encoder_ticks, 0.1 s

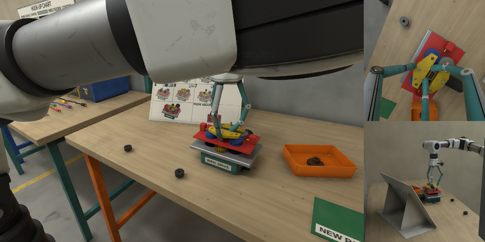R joints -32 105 41 102 -79 89 -156, 465 -412 939, 0 0 -100, 100 -3 0, 34, tips 0 -27 200, 17 13 198, -17 13 198. Torso joints 268. Base. Camera -4 -593 1205, 74 52 -42, 55 -83 -5
1680,3238,2517,3213,1149,3064,268,34,0,-27,200,17,13,198,-17,13,198,268,0,0,2048

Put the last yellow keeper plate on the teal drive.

1675,3236,2513,3215,1146,3056,269,19,0,-17,198,13,7,197,-13,7,197,268,0,0,2048
